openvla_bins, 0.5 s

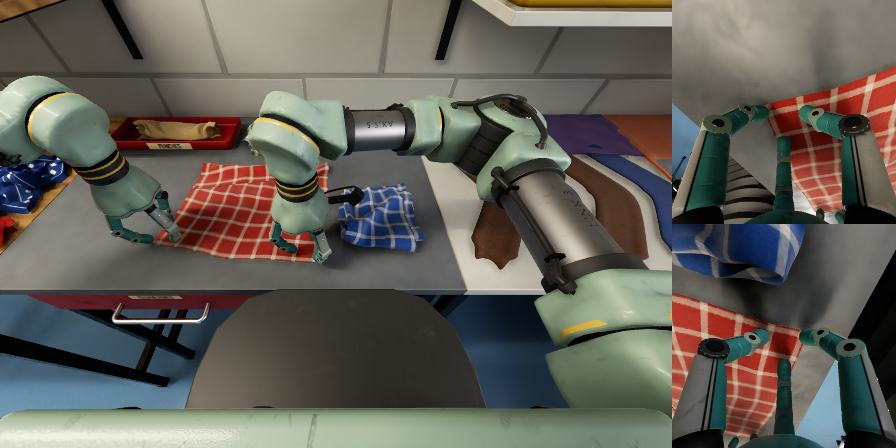R -55 40 482, 0 61 79, -33 75 -58, 41, tips 0 -28 147, 25 14 147, -24 15 147. L -349 13 502, 0 61 79, -5 -79 61, 41, tips 0 28 147, 24 -14 147, -25 -14 147. Base. Head 0 52. Camera 1207, 0 -62 -79

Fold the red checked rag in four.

128 130 130 127 128 128 73 128 128 128 128 128 128 127 128 128 128 129 131 127 127 128 73 128 128 128 128 128 128 128 128 128 128 128 128 128 128
